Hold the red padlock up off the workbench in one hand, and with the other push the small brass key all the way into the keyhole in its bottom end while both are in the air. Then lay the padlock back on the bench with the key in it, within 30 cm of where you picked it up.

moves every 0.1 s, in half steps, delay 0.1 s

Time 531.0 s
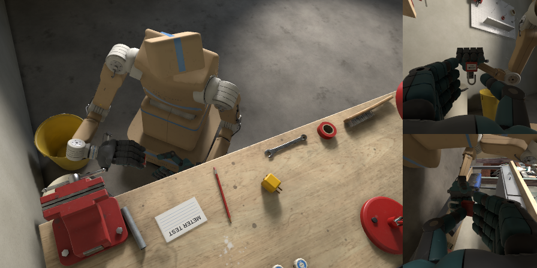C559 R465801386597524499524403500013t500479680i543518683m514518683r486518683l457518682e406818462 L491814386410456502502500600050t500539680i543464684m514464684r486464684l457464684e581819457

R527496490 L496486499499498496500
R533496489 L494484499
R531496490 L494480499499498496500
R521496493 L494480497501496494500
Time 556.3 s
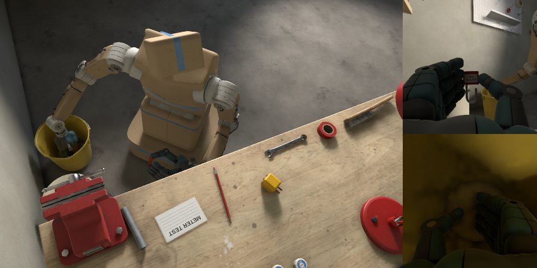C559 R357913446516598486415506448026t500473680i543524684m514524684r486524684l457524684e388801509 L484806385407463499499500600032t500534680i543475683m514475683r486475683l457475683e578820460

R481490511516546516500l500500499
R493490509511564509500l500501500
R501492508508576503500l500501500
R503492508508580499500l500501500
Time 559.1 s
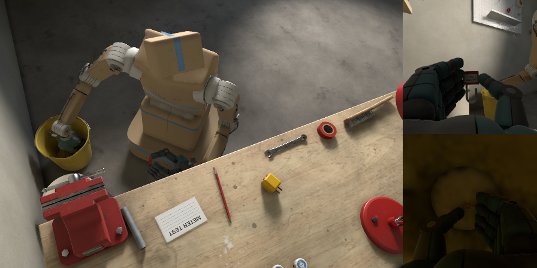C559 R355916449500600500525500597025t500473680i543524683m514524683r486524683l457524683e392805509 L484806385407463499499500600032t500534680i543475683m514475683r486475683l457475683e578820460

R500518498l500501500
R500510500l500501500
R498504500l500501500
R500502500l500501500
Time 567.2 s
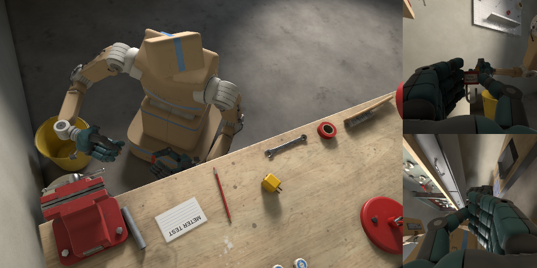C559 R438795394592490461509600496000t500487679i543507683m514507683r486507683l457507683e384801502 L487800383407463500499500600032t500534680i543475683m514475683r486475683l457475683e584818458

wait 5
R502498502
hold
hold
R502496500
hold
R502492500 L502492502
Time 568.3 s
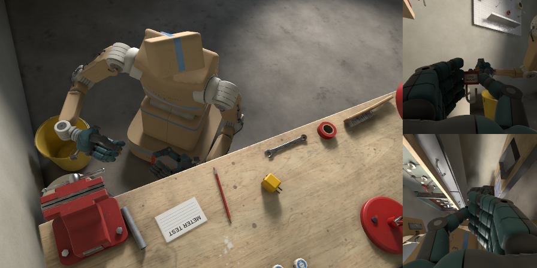C559 R439795394592489461510599496000t500487679i543507683m514507683r486507683l457507683e385802502 L487800383407463499499500600032t500534680i543475683m514475683r486475683l457475683e584818458

R500486502498500502500e501494496 L502484502e498494498
R500478502e505488495 L502478500e496486499
R502472502e511486494 L500474500e494480499
R502468500e513484494 L500470500e494476499
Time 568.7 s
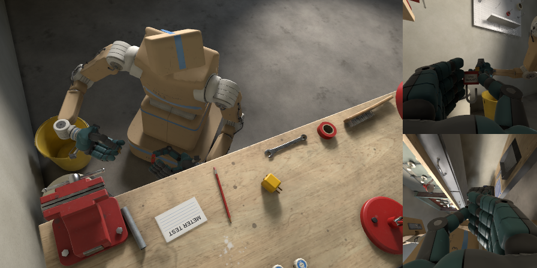C559 R438792394592490461509599495000t500487679i543507683m514507683r486507683l457507683e385800502 L487796383407463499499500600032t500534680i543475683m514475683r486475683l457475683e584817458

R500462500e513478494 L502462502e494470499
R500456502e513472494 L502456502e494466499
R502450502e513468494 L502450500e494464499
R502444502e511466494 L500444500498500500500e495462497
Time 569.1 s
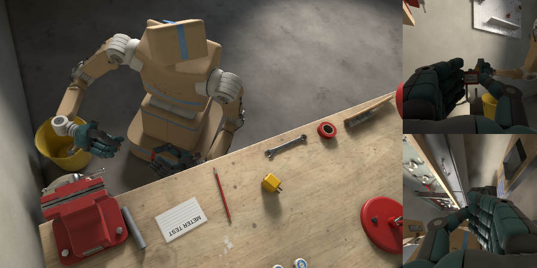C559 R438784394592490461509599495000t500487679i543507683m514507683r486507683l457507683e387794501 L487788383407463499499500600032t500534680i543475683m514475683r486475683l457475683e583810459

R500444502e509464495 L500444500e495462497
R500452502e513466494 L502452502e494462499
R502454500498500500500e515468492 L502456502e494462501
R502454500e515470492 L502456500e494464499
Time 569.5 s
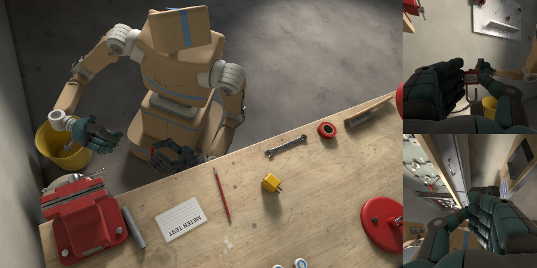C559 R438773394592490461509599495000t500487679i543507683m514507683r486507683l457507683e389786501 L487777383407463500499501600032t500534680i543475683m514475683r486475683l457475683e583801459

R500454502e511468494 L502456500e494464499
R500456502e511466494 L502456502e494464499
R502458500e513468492 L500456502e492464499
R502456500e511466492 L500456500e494464499
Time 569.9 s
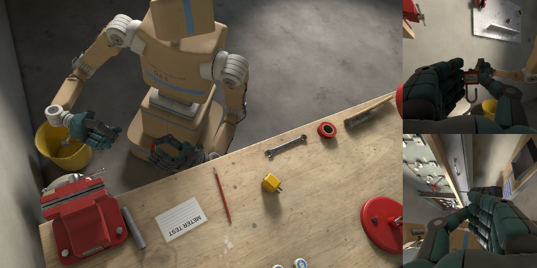C559 R438763394592489461509599495000t500487679i543507683m514507683r486507683l457507683e391778500 L487768383407463500499501600032t500534680i543475683m514475683r486475683l457475683e582793459

R502456502e511466494 L502458500e494464499
R502456502e509464495 L502454502e496462499
R502456500e511464492 L502456502e494462499
R502458500500500502500e511464492 L502458500e494462499
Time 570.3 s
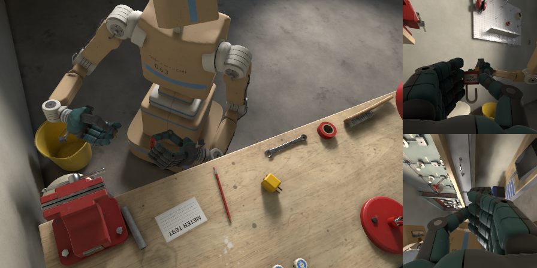C559 R438754394592489461509599495000t500487679i543507683m514507683r486507683l457507683e394770500 L487758383407462500499501600032t500534680i543475683m514475683r486475683l457475683e581785460

R502456502e509462495 L502456500e495462497
R500454502e509464495 L502456502e496462499
R500456500e509464493 L502458502e494462499
R502458500e511464492 L500458500e494462499
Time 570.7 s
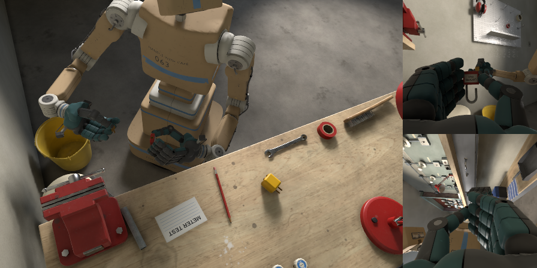C559 R438745394592490461509599495000t500487679i543507683m514507683r486507683l457507683e395762499 L487750383407462500499501600032t500534680i543475683m514475683r486475683l457475683e580776460

R502456502e509462495 L500454500e494462497
R502456502e509462495 L502456502e496460499
R502458502e509462493 L502458502e496460499
R502456502e509462493 L502456502e496460499
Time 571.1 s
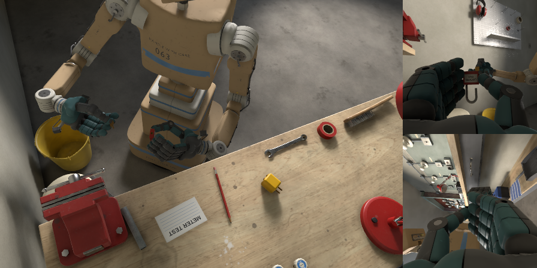C559 R439736394592490461509599495000t500487679i543507683m514507683r486507683l457507683e397753499 L487741383407463500499501600032t500534680i543475683m514475683r486475683l457475683e579767460

R500456500e507462493 L502456500e496460499
R500454500e507460493 L502454500e495460497
R502454502e507460495 L502454500e496460499
R502456502e509462495 L500456502e496460499
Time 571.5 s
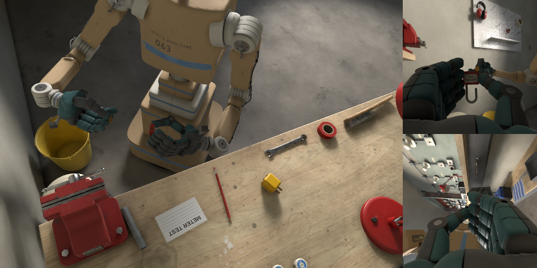C559 R438727394592490461509599495000t500487679i543507683m514507683r486507683l457507683e399745498 L487731383407462500499501600032t500534680i543475683m514475683r486475683l457475683e579758460

R502458502e507462495 L502458502e496460499
R502458502e507462495 L502458500e496460499
R502456500e507460493 L502458500e496460499
R502456500502500500500e507460493 L502456502502500500500e496460499
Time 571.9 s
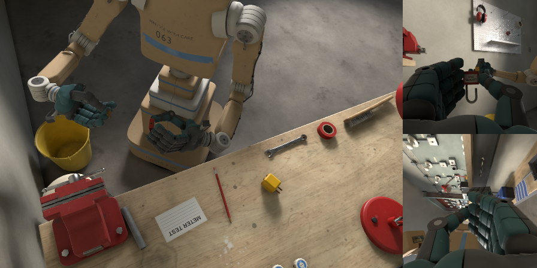C559 R438718394592490461509599495000t500487679i543507683m514507683r486507683l457507683e400736498 L487723383407462500499501600032t500534680i543475683m514475683r486475683l457475683e578749461

R502454502e505460495 L502454502e498460498
R500456502e505460495 L502456502e497460496
R500458502e505460493 L502460502e495460497
R502458502e507460493 L502458502e495460497
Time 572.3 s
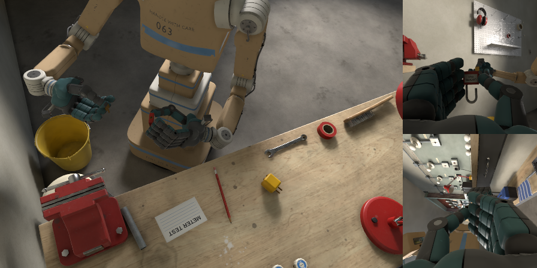C559 R438709394592490461509599496000t500487679i543507683m514507683r486507683l457507683e401727498 L487714383407463499499500600032t500534680i543475683m514475683r486475683l457475683e578740461

R504458501e507460493 L502458500e495460497
R502456500e507460493 L500458500e495460497
R502460500e505460493 L500460502e495460497
R502466502e507462495 L502464502e497460496
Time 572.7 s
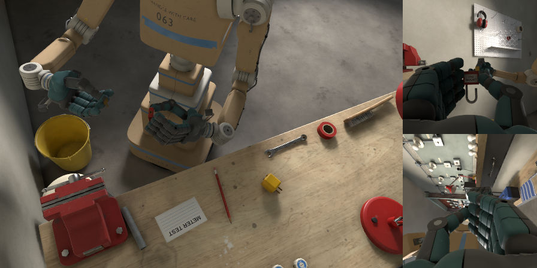C559 R438701394592490461509599496000t500487679i543507683m514507683r486507683l457507683e402718498 L487705383407463499499500600032t500534680i543475683m514475683r486475683l457475683e577731461

R502472502e507466495 L502470502e497464496
R502478502e505476495 L502478502e497474496
R502484502e503486494 L502484502e497486496
hold
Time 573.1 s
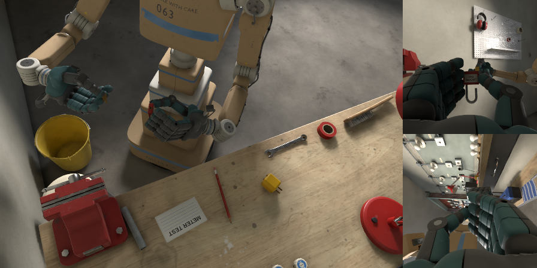C559 R439696394592490461509599496000t500487679i543507683m514507683r486507683l457507683e404711497 L487700383407463499499500600032t500534680i543475683m514475683r486475683l457475683e577724462

hold
R502494500
hold
R502494502
hold
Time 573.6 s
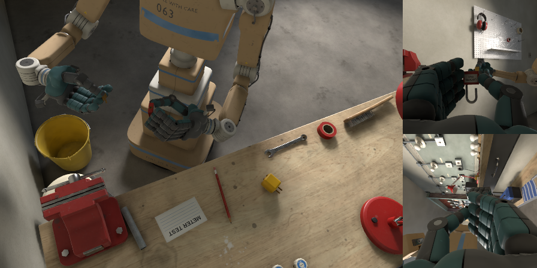C559 R438696394592490461509599496000t500487679i543507683m514507683r486507683l457507683e404710497 L487700383407463499499500600032t500534680i543475683m514475683r486475683l457475683e577723462

R502492502 L502492500
R502484502e501488496 L502484500e497488494
R502474502e503476495 L502474502e497476496
R502464502e503468494 L503466504e497468496
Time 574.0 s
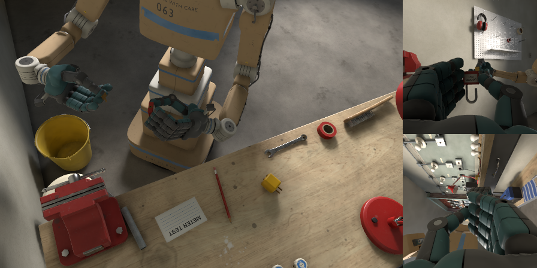C559 R438693394592490461509599496000t500487679i543507683m514507683r486507683l457507683e403709497 L487698383407463499499500600032t500534680i543475683m514475683r486475683l457475683e577722461

R502458502e501462494 L502458502e497464496
R502450502e501458494 L502450502e497460494
R502446502e499456494 L502446502e499458494
R502448502e499456494 L502448502e499458494
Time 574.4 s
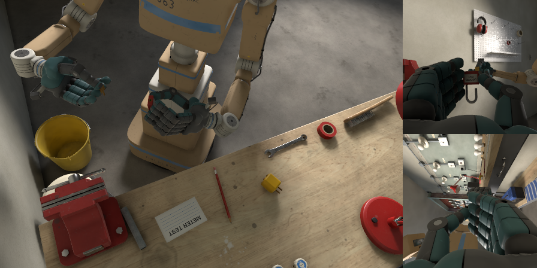C559 R438684394592490461509599496000t500487679i543507683m514507683r486507683l457507683e404701497 L487688383407463499499500600032t500534680i543475683m514475683r486475683l457475683e577714462

R502454502e501458494 L502454502e497458494
R502456502e503460494 L502456500e497460496
R502458502e503460494 L502460500e497460496
R502458500e503460494 L502458502e497460496
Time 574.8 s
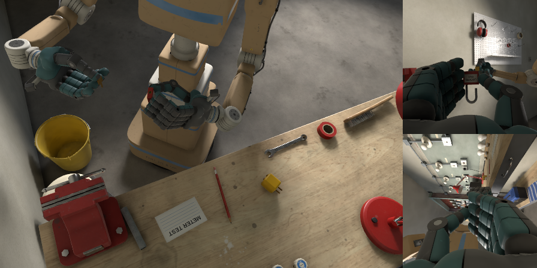C559 R438674394592490461509599496000t500487679i543507683m514507683r486507683l457507683e404692497 L487679383407463499499500600032t500534680i543475683m514475683r486475683l457475683e577705462

R502460500e503460494 L502458502e497460496
R502456502e503460494 L502456502e497460496
R502456502e503460495 L502456502e497460496
R502456502e501460496 L502456502e497460496
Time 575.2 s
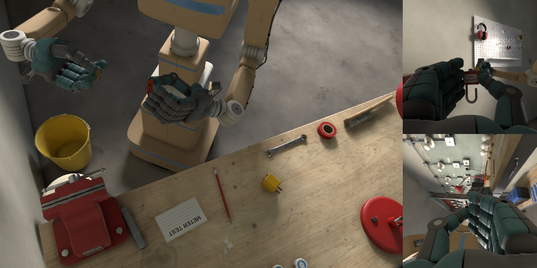C559 R438666394592490461509599496000t500487679i543507683m514507683r486507683l457507683e404683497 L487670383407463499499500600032t500534680i543475683m514475683r486475683l457475683e577696462

R502458502e503460495 L502458502e497460496
R502456502e503460495 L502458502e497460496
R502456502e501460494 L502456502e497460494
R502456502e501460494 L502456502e497460494
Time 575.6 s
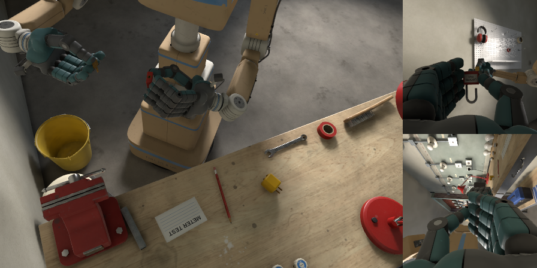C559 R438657394592490461509599496000t500487679i543507683m514507683r486507683l457507683e404674497 L487661383407463499499500600032t500534680i543475683m514475683r486475683l457475683e577687462

R502458502e501460494 L502456502e497460494
R502458502e503460494 L502458502e497460494
R502458502e503460494 L502458502e497460494
R502456502e501460494 L502458502e497460494
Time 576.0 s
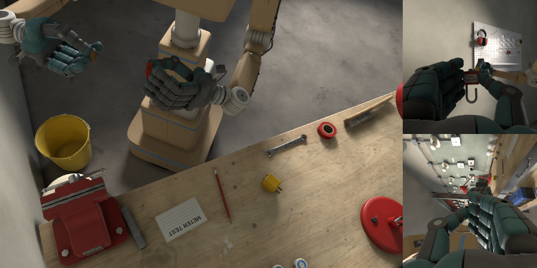C559 R438648394592490461509599496000t500487679i543507683m514507683r486507683l457507683e404665497 L487652383407463499499500600032t500534680i543475683m514475683r486475683l457475683e576679462

R502458502e501460494 L502458502e497460494
R502458502e503460494 L502458502e497460494
R504462501e505462493 L502462502e497460494
R504470501e507464493 L502472502e497462494
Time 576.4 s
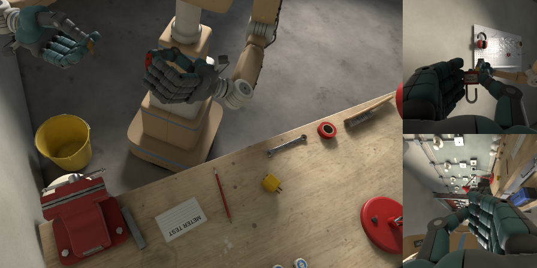C559 R438639394592490461509599496000t500487679i543507683m514507683r486507683l457507683e405656497 L487644383407463499499500600032t500534680i543475683m514475683r486475683l457475683e576670462

R502480502e505476493 L502482502m500512496e497474494
L502490502
hold
hold
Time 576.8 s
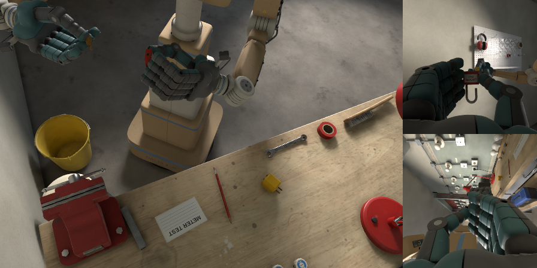C559 R438637394592490461509600496000t500487679i543507683m514507683r486507683l457507683e405651497 L487641383407463499499500600032t500534680i543475683m514475683r486475683l457475683e576664462

hold
hold
R506494499 L499496494500502500500
R509492495 L492496483500504500500
R514488488 L481498468500508500500
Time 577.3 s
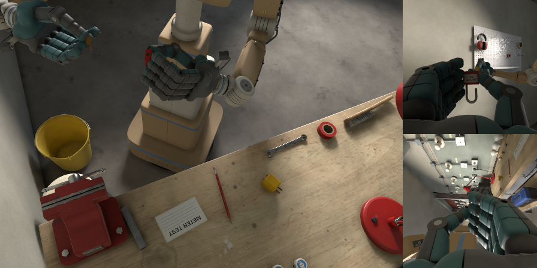C559 R439637394592490461509599496000t500487679i543507683m514507683r486507683l457507683e405651497 L486641383407463500500500600032t500534680i543475683m514475683r486475683l457475683e576664461

R520486481 L472500456498514500500
R523484477 L464500442498518500500
R527482474 L459500435498518500500
R529480476500502498500 L457500435498518498500
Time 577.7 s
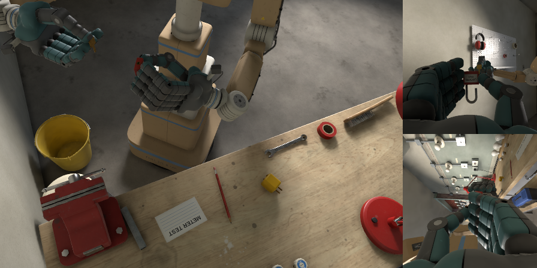C559 R442635390592490462509599496000t500487679i543507683m514507683r486507683l457507683e407652493 L480642373408462509509501600032t500534680i543475683m514475683r486475683l457475683e571663444

R529480476 L457500437498518498500
R527482476 L462498445498516498500
R527482476 L467496452498512498500
R529484476 L477498467500508498500
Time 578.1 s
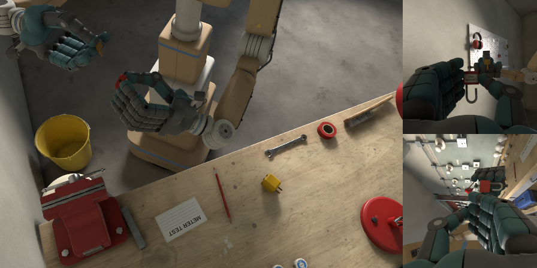C559 R448631383591489461510599496000t500487679i543507683m514507683r486507683l457507683e412653487 L471643359410462522523502597032t500534680i543475683m514475683r486475683l457475683e561655421

R527486476 L487498482500506498500
R525490478 L495496495
R522492483 L500494500
R515494490
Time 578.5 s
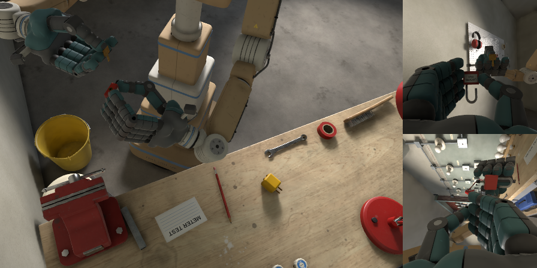C559 R453629378591489461510599496000t500487679i543507683m514507683r486507683l457507683e416654481 L467643353411462527529503596032t500534680i543475683m514475683r486475683l457475683e556648411

R507494493
R504496497
hold
hold
